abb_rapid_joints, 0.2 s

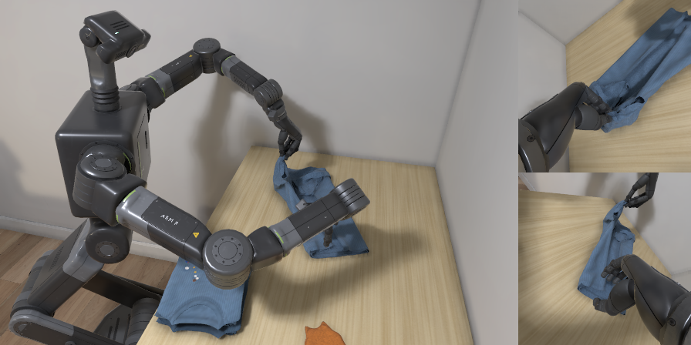R joints 75 36 -61 68 101 -82 -64, 562 -182 79, 0 -1 -100, 0 100 -1, 45, tips 15 17 124, 21 77 125, 4 77 125, -12 78 122, -28 80 109. L joints 115 41 -113 103 83 -64 57, 515 168 133, -23 3 -97, -97 10 23, 0, tips 14 -40 125, 22 -53 126, 5 -50 125, -13 -47 121, -27 -48 110. Torso joints 245. Base. Camera 300 -960 791, 9 84 -54, 99 -12 -1
T_ROB_R: MoveAbsJ [74.7,35.6,-60.8,67.5,101.0,-82.3,-63.7], vmax, fine, tool0;
T_ROB_R: g_MoveTo 45.5;
T_ROB_R: Set_thumb [15.1,16.7,124.3];
T_ROB_R: Set_index [21.1,76.9,125.3];
T_ROB_R: Set_middle [3.9,77.3,125.3];
T_ROB_R: Set_ring [-12.4,77.7,121.7];
T_ROB_R: Set_little [-27.8,79.9,109.5];
T_ROB_L: MoveAbsJ [115.4,41.3,-112.9,102.6,82.8,-64.4,57.3], vmax, fine, tool0;
T_ROB_L: g_MoveTo 0.0;
T_ROB_L: Set_thumb [14.2,-39.8,125.3];
T_ROB_L: Set_index [21.7,-52.8,126.4];
T_ROB_L: Set_middle [4.9,-50.2,125.4];
T_ROB_L: Set_ring [-12.7,-46.6,121.2];
T_ROB_L: Set_little [-27.2,-48.4,109.5];
Set_torso [244.9];
Set_base [0.0,0.0,0.0];

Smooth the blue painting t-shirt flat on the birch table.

T_ROB_R: MoveAbsJ [75.1,35.7,-60.6,67.9,101.0,-82.5,-63.4], vmax, fine, tool0;
T_ROB_R: Set_thumb [15.2,16.1,124.3];
T_ROB_R: Set_index [20.9,76.4,125.3];
T_ROB_R: Set_middle [4.0,77.3,125.4];
T_ROB_R: Set_ring [-12.5,77.6,121.7];
T_ROB_R: Set_little [-27.8,79.1,109.2];
T_ROB_L: MoveAbsJ [118.3,43.2,-114.8,109.1,81.2,-64.4,62.6], vmax, fine, tool0;
T_ROB_L: Set_thumb [19.8,-80.6,102.9];
T_ROB_L: Set_index [18.6,-28.4,115.3];
T_ROB_L: Set_middle [5.0,-40.2,119.9];
T_ROB_L: Set_ring [-12.7,-46.5,121.2];
T_ROB_L: Set_little [-27.1,-48.4,109.5];
Set_torso [242.1];
Set_base [0.2,0.0,0.0];
